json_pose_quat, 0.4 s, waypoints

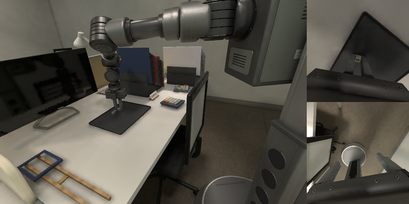R 351 -163 1034, 0 0 -100, 0 -100 0, 110. L 384 660 767, 0 0 -100, -22 -97 0, 18. Camera -436 486 1184, 90 -4 -43, -7 -100 -6
{"right": {"position": [0.351, -0.163, 1.034], "rotation": [0.000, 1.000, 0.000, 0.000], "gripper": 0.110}, "left": {"position": [0.384, 0.660, 0.767], "rotation": [0.002, 0.994, -0.113, 0.001], "gripper": 0.018}}

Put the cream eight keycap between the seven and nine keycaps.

{"left": {"position": [0.383, 0.643, 0.802], "gripper": 0.015}}
